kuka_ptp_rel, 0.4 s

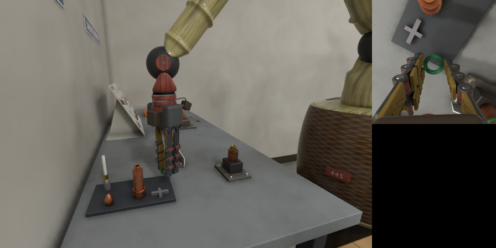R joints 23 39 24 78 0 39 -38, 640 -260 61, 1 0 -100, 25 -97 0, 33. Torso joints 328. Base. Camera 843 177 311, -51 -82 -26, -85 53 -1

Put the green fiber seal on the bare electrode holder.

PTP_REL {A1 0.86, A2 -12.27, A3 3.49, A4 12.57, A5 0.02, A6 -3.71, A7 -0.89}
GRIP(22.5)
